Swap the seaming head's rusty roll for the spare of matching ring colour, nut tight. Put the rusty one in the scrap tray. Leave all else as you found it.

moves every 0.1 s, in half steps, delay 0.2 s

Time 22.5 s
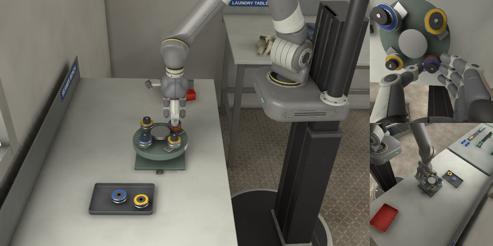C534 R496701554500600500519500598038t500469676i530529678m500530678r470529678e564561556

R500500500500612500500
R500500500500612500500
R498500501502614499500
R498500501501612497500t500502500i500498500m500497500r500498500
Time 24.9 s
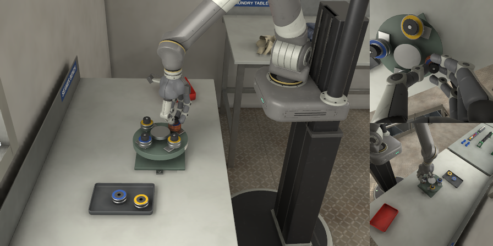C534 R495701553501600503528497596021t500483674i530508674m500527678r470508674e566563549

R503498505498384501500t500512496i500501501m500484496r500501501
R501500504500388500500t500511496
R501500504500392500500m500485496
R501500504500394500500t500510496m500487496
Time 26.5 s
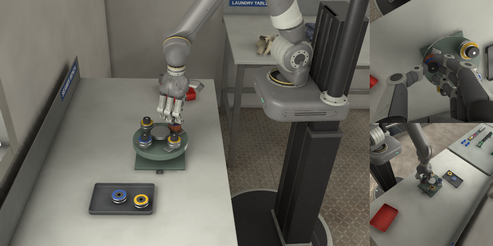C534 R496701555499600497476497403022t500480676i530513676m500526679r470513677e561559573

R498500497500398500500
R498500497500396500500
R498502497500394500500
R498502497500392500500
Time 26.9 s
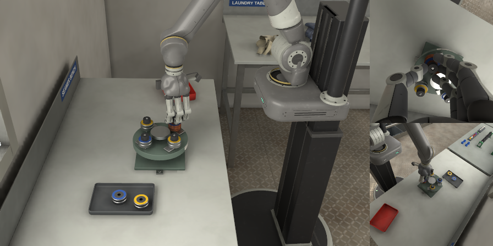C534 R495701555501600497551497414022t500480676i530513676m500525679r470513677e559560577

R499500496500400500500
R501500497500416500500
R501500497500440500500t500505498m500494498
R501502497500466500500t500501500m500499500
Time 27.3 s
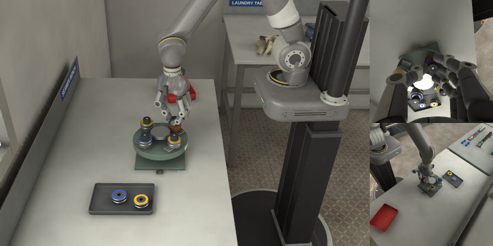C534 R495701555503600499597497475022t500480676i530513676m500525679r470513677e557561581

R502502499500500500500t500499500i500501500m500501500r500502500
R503500501499536503500t500497500i500503500m500502500r500503500
R504500502501566504500t500496500i500505500m500504500r500504500
R506500501502586503500t500492500i500510501m500507500r500511501
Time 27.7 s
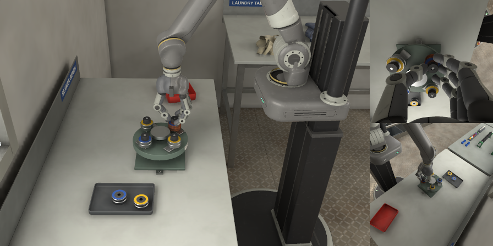C534 R495701554503600499599497490025t500479676i530513676m500527679r470513677e557561581

R503500501501598502500t500490499i500512501m500505499r500513501
R502500499501602502500t500491500i500511502m500501499r500511501
R500500500500602500500t500496500m500497500
R501500502500604500500i500504501m500497500r500503500
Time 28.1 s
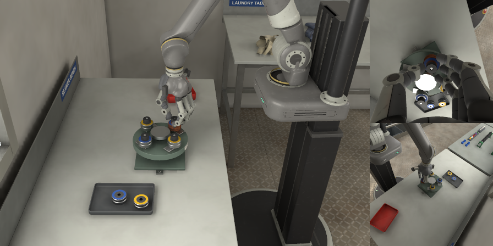C534 R495701554500600500571500430039t500470676i530524677m500532678r470525677e559560577

R501500502500604500500m500498500
R500498500500602500500r500501500
R502498499500602500500
R502500499500604500500
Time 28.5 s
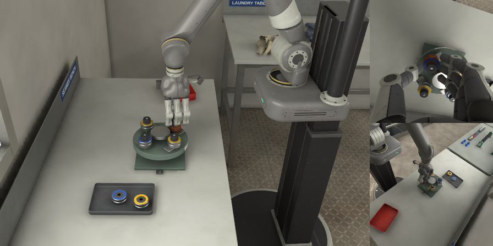C534 R496701554500600500500500400039t500468676i530529678m500530678r470529678e561559573

R500500500500604500500
R500500500500602500500
R502500499500602500500
R502500499499604498500
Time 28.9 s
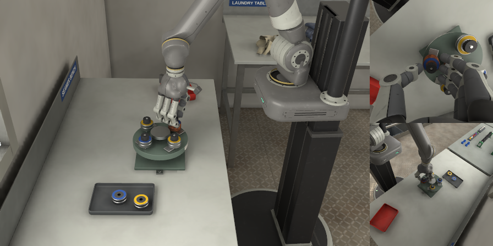C534 R496701554500600500428500431038t500468676i530529678m500530678r470529678e562559569

R500500500499604498500
R500500500500602500500
R500500500500604500500
R502500499500608500500
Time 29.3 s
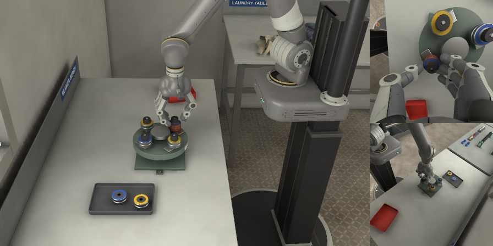C534 R496701554500600500400500503038t500468676i530529678m500530678r470529678e563560566

R500500500500608500500e509504470
R500500500500608500500
R499500498500608500500
R499500498500608500500
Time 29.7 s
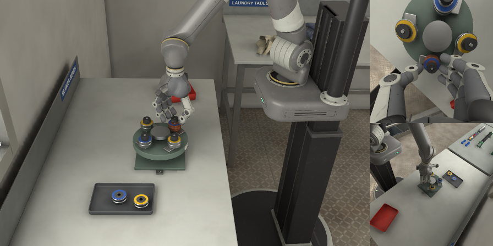C534 R496701554500600499435501576038t500468676i530529678m500530678r470529678e564560560

R498500501500610500500
R498500501502610499500
R500500500502612499500
R500500500500614500500
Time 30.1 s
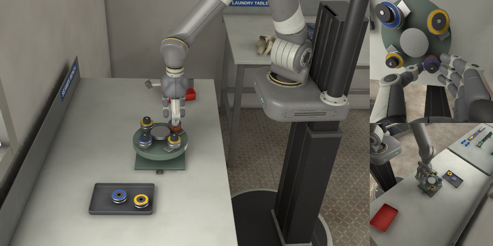C534 R496701554500600499514501599038t500468676i530529678m500530678r470529678e565562553

R500500500500614500500
R498500501500612500500
R498500501502612499500
R498500501501612497500m500499500
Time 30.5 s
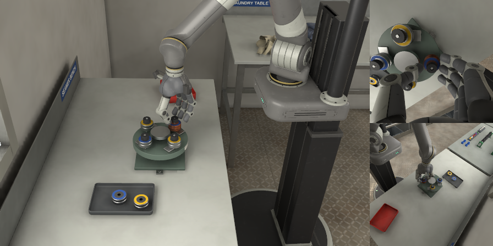C534 R495701554500600499585500553038t500468676i530529678m500530678r470529678e567565544

R497502502501600497500t500509500i500491500m500490500r500492500e502532438
R498502504499582496500t500512500i500489500m500488500r500489500e501546425
R498500501499552496500t500505500i500498500m500498499r500498500e501540440
R497500499t500507497i500499499m500496498r500499499
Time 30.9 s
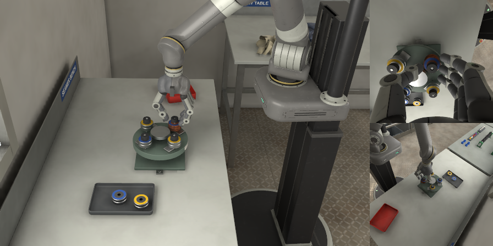C534 R495701555502600499597498476031t500471676i530525678m500525679r470526678e568572530

R498500501500502500500t500518491i500493496m500488495r500493497
R499500503t500528486i500486495m500482494r500486495
Rt500519491i500491497m500485495r500491497
Rt500515494i500495499m500483495
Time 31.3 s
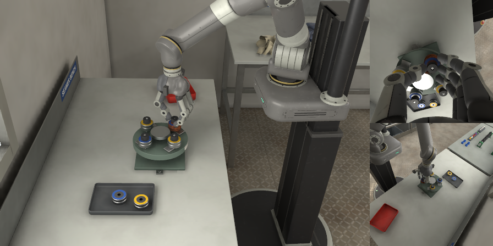C534 R495701555503600498592497460022t500480674i530518676m500525678r470519676e568574527

R504498499500496500500t500517493i500497500m500479494r500498500
R504498499500482500500t500521491i500496499m500477493r500496499
R502498499500462500500t500525488i500495498m500476492r500494498
R503498498500426500500t500528486i500494498m500474491r500494498
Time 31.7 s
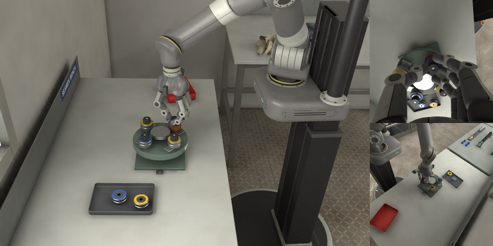C534 R494701555503600498593497463021t500481673i530510674m500526678r470511674e568574528

R505500497500396500500i500495498m500473490r500495498
R506498498500384500500t500527486i500496499m500471490r500496499
R506498498501382502500t500525488i500498500r500498500
R507498500499384503500t500523490i500501501m500473491r500501501
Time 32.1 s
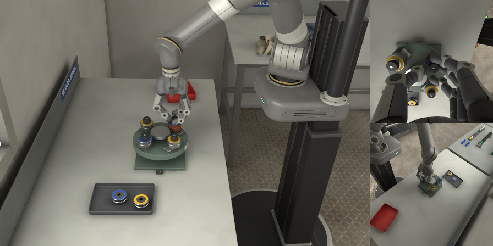C534 R494701554504600500597496523021t500483673i530504672m500527679r470505672e566569537

R506498501498382501500t500520491i500503501m500473491
R505498504500382500500t500518492i500504502m500475492r500504502
R505500504500382500500t500516493i500504502m500478493r500504502
R505500504498382501500t500514494i500503502m500477493r500504502
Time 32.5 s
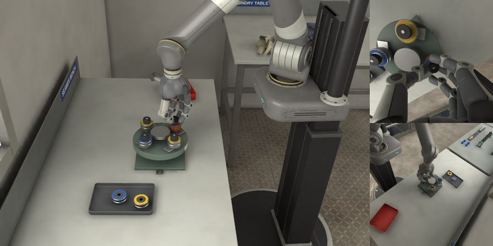C534 R495701553502600503544497590021t500482674i530505672m500527679r470505672e566564547

R503498505498384501500t500513495i500503501r500503501
R501498504498386501500m500478493
R501500504498386501500t500512495i500502501m500479494r500502501
R499500503500388500500m500480494
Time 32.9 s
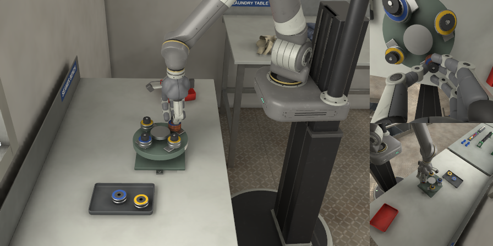C534 R496701553499600503459497591021t500481674i530509674m500526679r470509674e566561556

R498500504500392500500
R497500502498394501500t500512496i500501500r500501500
R497500502498396501500
R497500502500398500500t500512496m500481494
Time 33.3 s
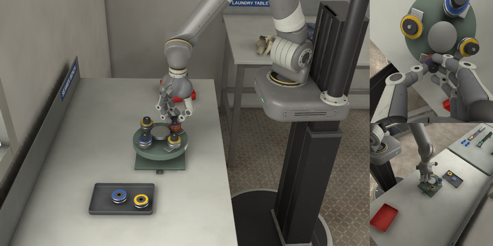C534 R497701554497600501405497531022t500481675i530510675m500526679r470510675e565559563

R498500501500398500500r500501500
R497500499500396500500
R497500499500396500500
R497500499500398500500
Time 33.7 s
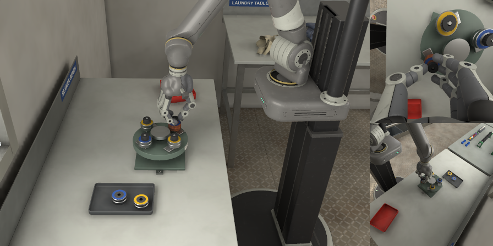C534 R496700555497600499410497456022t500480675i530511675m500526679r470511675e564559569

R497500499500398500500
R496500498500398500500
R496500498500398500500t500513495i500499500m500480494r500499500e491504511
R498500497500398500500
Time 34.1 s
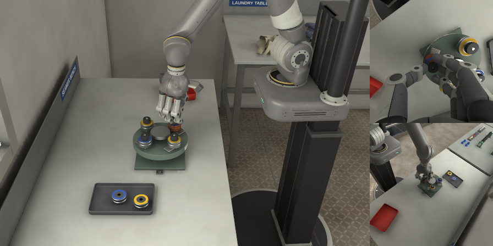C534 R496700555499600497466497406022t500480675i530511675m500525679r470512675e562559573

R498500497500396500500
R498502497500394500500
R501502497500394500500t500512496i500501501m500481494
R501500497500392500500t500511496r500501501
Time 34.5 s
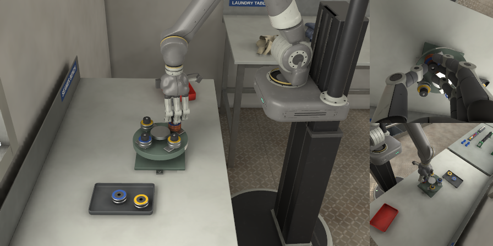C534 R495700555501600497543497410022t500480675i530510675m500525679r470511675e559560576

R499500496500392500500m500482494
R501500497500402500500t500510496i500501500
R501500497500420500500t500509497m500483494r500501500
R500500500500454500500i500501500
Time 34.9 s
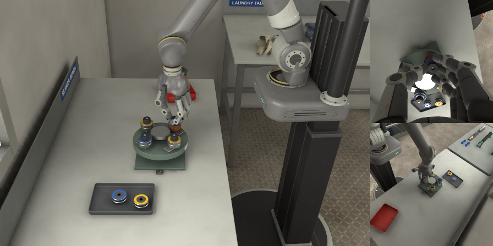C534 R495700554503600499595497469022t500480675i530511676m500525679r470512676e557561580

Ri500501500
R500500500500498500500t500507498i500502501m500484495r500502501
Rt500504499i500503501m500486496r500503501
R500498500t500503499i500504501m500487496r500504501
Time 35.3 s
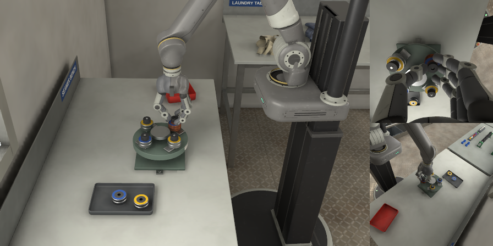C534 R495700554503600500600497498022t500480676i530512676m500525679r470513676e557561581

R500494500
R500488500500502500500m500488497
R504476495500508500500t500507498i500499500r500499500
R512470485500518500500t500508498
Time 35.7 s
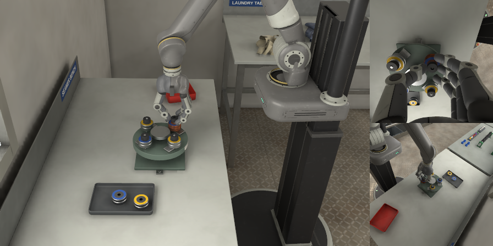C534 R495699554503600500600497498023t500478676i530516677m500524679r470516677e558560581

R528478462500540500500t500509497m500488496
R542490441500562500500
R548498432500574500500t500510497i500499500m500487496r500499500
R551500432500576500500t500510496i500498499m500486495r500498499
